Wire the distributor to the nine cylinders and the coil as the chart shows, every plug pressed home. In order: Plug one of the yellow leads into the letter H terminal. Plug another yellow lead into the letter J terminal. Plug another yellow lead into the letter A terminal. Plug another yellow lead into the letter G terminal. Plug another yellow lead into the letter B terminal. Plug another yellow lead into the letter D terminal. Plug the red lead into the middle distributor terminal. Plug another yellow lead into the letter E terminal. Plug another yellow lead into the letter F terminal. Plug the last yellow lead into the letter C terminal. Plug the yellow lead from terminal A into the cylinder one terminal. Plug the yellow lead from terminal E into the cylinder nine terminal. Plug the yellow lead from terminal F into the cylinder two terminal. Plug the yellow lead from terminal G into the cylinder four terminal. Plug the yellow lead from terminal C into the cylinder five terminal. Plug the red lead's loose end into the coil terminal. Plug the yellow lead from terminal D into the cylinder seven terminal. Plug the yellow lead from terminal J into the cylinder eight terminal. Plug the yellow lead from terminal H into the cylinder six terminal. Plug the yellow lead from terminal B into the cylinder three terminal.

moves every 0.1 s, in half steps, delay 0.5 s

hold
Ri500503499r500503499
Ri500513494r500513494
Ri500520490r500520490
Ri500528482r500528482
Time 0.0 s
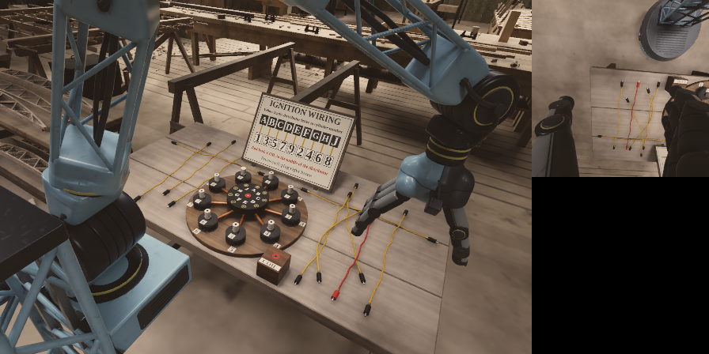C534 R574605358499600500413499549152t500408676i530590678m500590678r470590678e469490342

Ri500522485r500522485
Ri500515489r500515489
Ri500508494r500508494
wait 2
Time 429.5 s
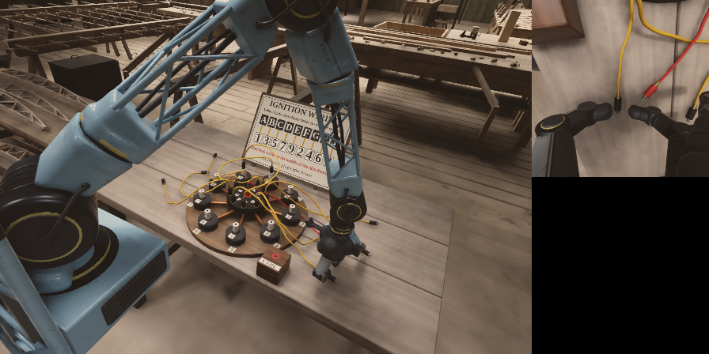C534 R557683400504600508568491573024t500476658i530624657m500522660r470625657e508506386

R500506500
hold
Rt500499502
Rm500499500
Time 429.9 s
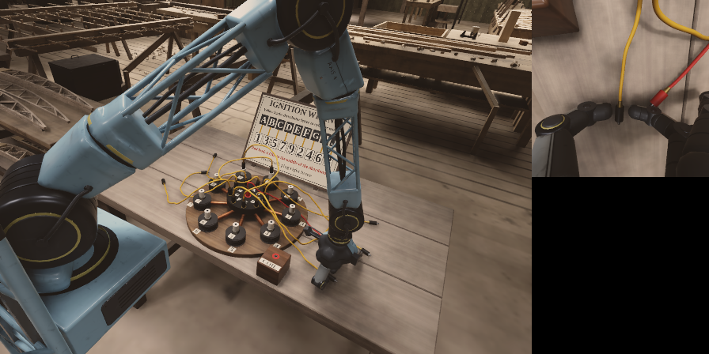C534 R557690400504600508567491574023t500476657i530624657m500522660r470625657e513512385

Rt500503502m500495500
hold
Rm500495500
Rt500503501m500495500
Rm500495500
Rt500502501m500495500
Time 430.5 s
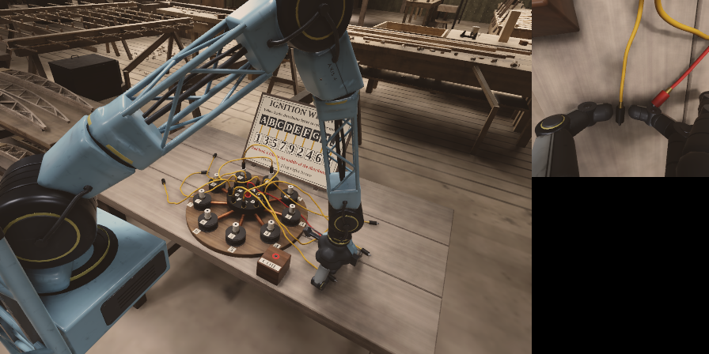C534 R557690400504600508567491574023t500477656i530624657m500522660r470625657e514513386

Rt500503501m500499500
Rt500501500i500499501m500495498r500499501
Rt500507496i500494505m500485491r500496504
Rt500512493i500493506m500476484r500493506
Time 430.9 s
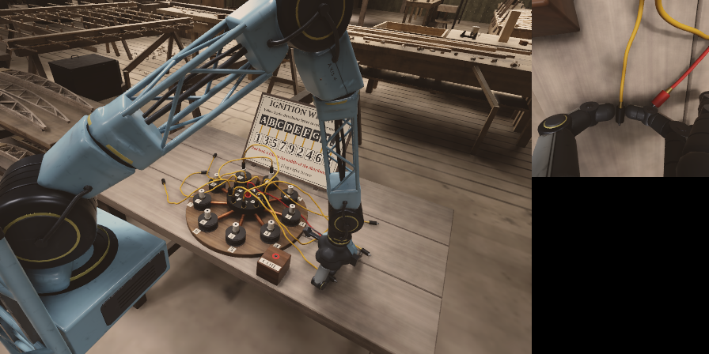C534 R557690400504600508567492574015t500479657i530624657m500517660r470625657e514513385

Rt500514492i500492506m500476483r500493506
Rt500515492i500492506m500475484r500492506
R501500501i500492506r500492506
R500498500t500515493i500492505r500492506
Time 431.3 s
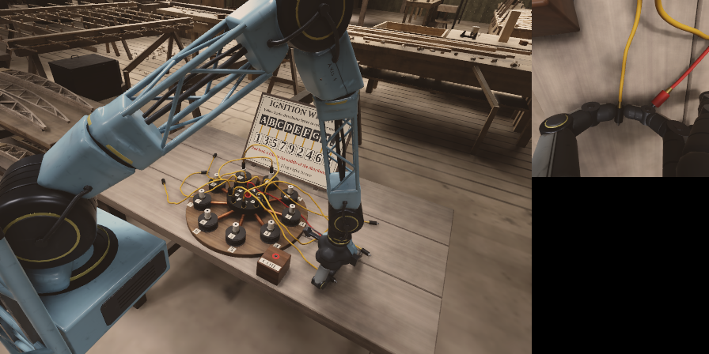C534 R557690400504600508567491574010t500482657i530624657m500514660r470625657e514513385

R500494500i500492505r500492505
R500488500t500515492i500492505r500492505
R496474504i500492505r500492505
R491462508i500492505r500492505
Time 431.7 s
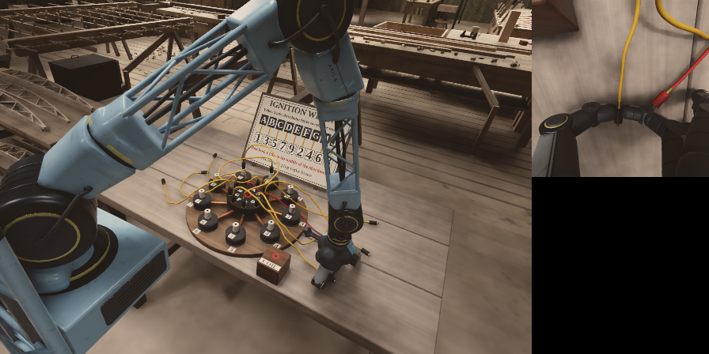C534 R557691400504600508567491574006t500482655i530617663m500512658r470618662e514513385

R486452514i500492504r500492504
R481442518
R476432524
R471422531501500501500i500497501r500496501
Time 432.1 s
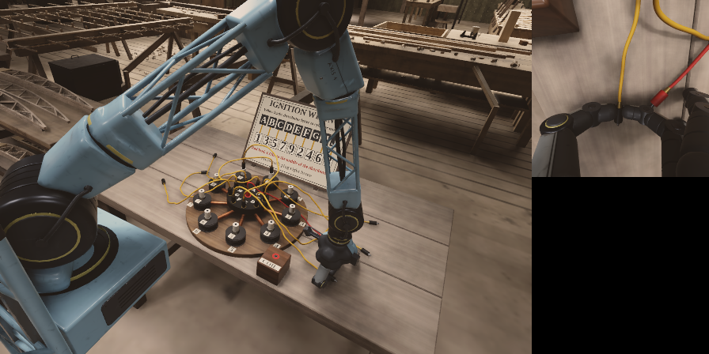C534 R557689400504600508567491574006t500483656i530606670m500512659r470607670e513512385

R465412536503500506500
R461404540506498509500
R460400542508498511500e428440489
R460398542511498517500
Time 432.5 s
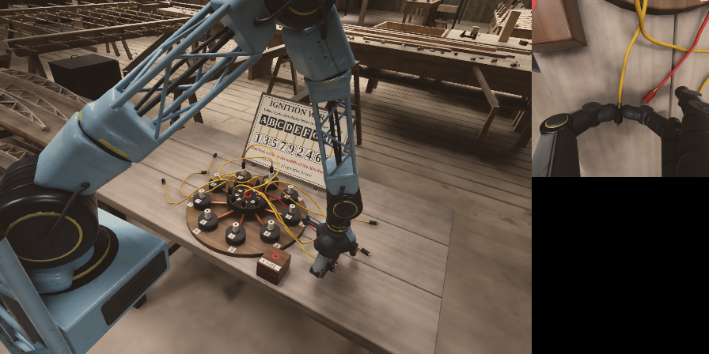C534 R555680403504600509567491574006t500483656i530597675m500512659r470598675e506504387

R460398542514496520500
R461400540515496521500
R461402540518496524500
R461404540519496526500
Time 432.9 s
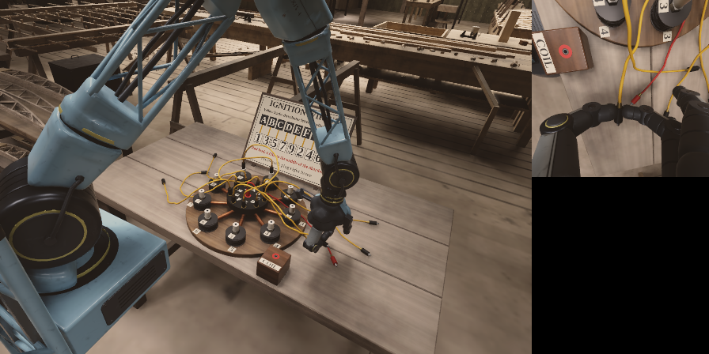C534 R548661410502599511567490574006t500483656i530595676m500512659r470594676e491491387

R464408540521494527500
R464412540519494529500
R461424546519496529500
R458436552521496530500
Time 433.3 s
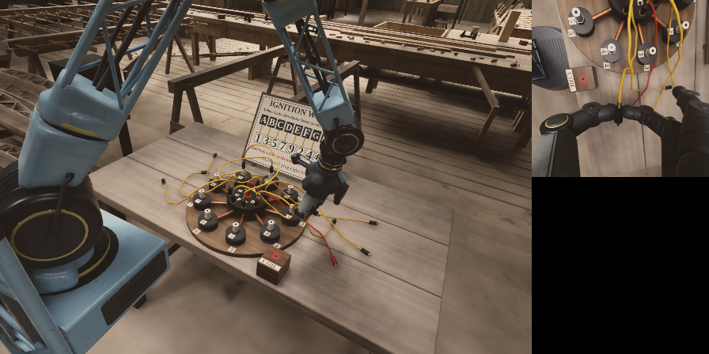C534 R539639419490597520566491574006t500483656i530594676m500512659r470594676e479480381

R455448560524496530500
R452458568524496530500
R446464574522496532500
R445464578522496532500
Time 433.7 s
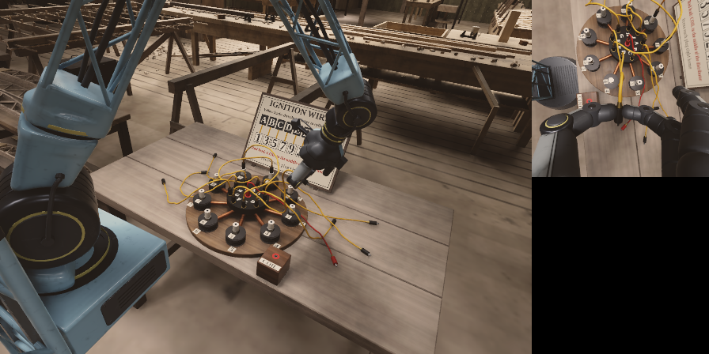C534 R530619428472591532565493576005t500483656i530594676m500512659r470594676e473475373

R443464580523496533500
R442466578525496532500
R443466580524496530500
R446466580522496532500e529526527
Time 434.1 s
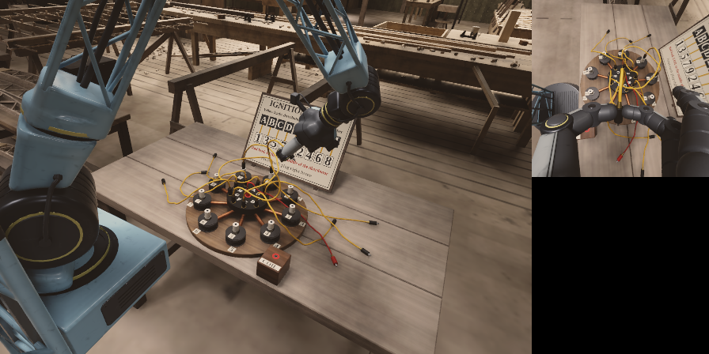C534 R521608439457580542564494576005t500483656i530594676m500511659r470594676e474475372

R453472576522498532500
R466482569519498529500
R498496552519500526500
R526514539518500524500
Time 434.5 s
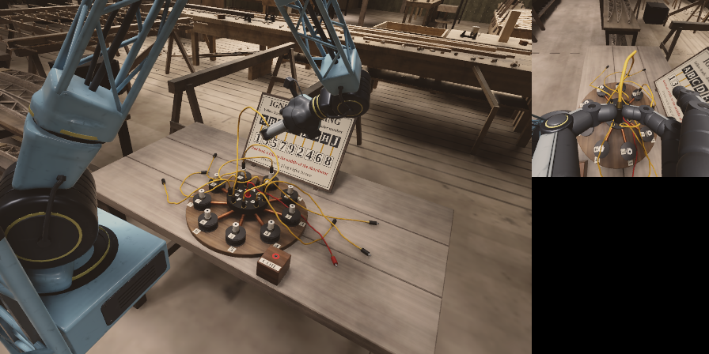C534 R507599457438558552563496578005t500483656i530594676m500511659r470594676e479479375

R558532528517500523500e580580534
R575544523514498523500e586594537
R587548521514498520500e590604527
R597546520514500520500e589610517
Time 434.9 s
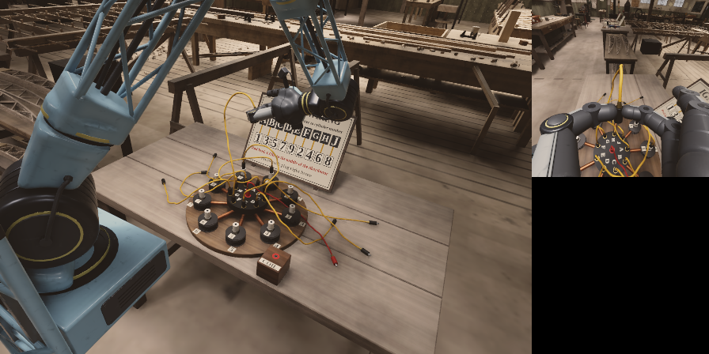C534 R497592473427537557561498579005t500483656i530594676m500511659r470594676e486484381

R597540517511502517500e578606514
R593536519508502514500
R573542515507502510500
R548558509506502506500
